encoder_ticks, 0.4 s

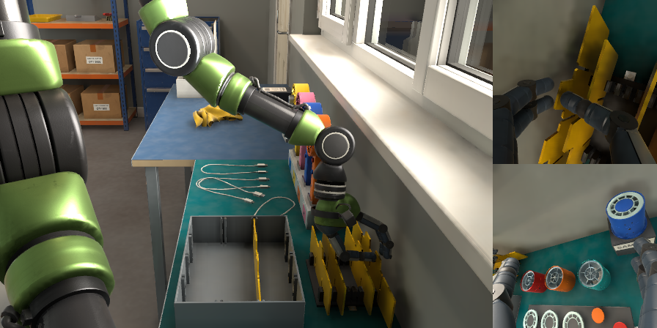R joints 58 10 60 73 -109 19, 469 -440 199, 77 31 -55, 6 -90 -43, 126, tips 0 -75 146, 12 74 147, -12 74 147. L joints -17 19 48 21 -67 8, 594 14 83, 58 -26 -77, -81 -19 -55, 8, tips 0 -7 137, 12 -32 146, -12 -32 146. Torso joints 813. Base. Camera 335 -695 592, 2 92 -40, 100 -2 1
2710,2165,2732,2880,803,2263,126,0,-75,146,12,74,147,-12,74,147,1855,2266,2591,2287,1288,2140,8,0,-7,137,12,-32,146,-12,-32,146,813,0,0,2048

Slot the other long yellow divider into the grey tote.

2710,2165,2731,2880,802,2263,126,0,-75,146,12,74,147,-12,74,147,1854,2275,2563,2289,1309,2132,6,0,-8,136,12,-28,147,-12,-28,147,813,0,0,2048
